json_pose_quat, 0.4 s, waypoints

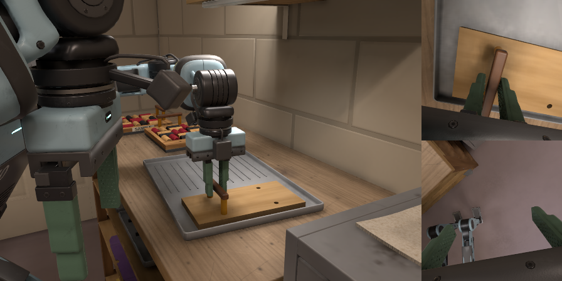R 403 -364 192, 0 0 -100, 0 -100 0, 110. L 533 1 57, 0 -1 -100, 94 33 0, 19. Base. Camera 509 -666 369, 2 95 -30, 100 -3 -2
{"right": {"position": [0.403, -0.364, 0.192], "rotation": [0.000, 1.000, 0.000, 0.000], "gripper": 0.110}, "left": {"position": [0.533, 0.001, 0.057], "rotation": [0.000, 0.579, 0.816, -0.003], "gripper": 0.019}, "base": [0.000, 0.000, 0.000]}

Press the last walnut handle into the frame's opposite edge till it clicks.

{"left": {"position": [0.533, 0.001, 0.063], "rotation": [0.002, 0.578, 0.816, -0.003], "gripper": 0.000}}
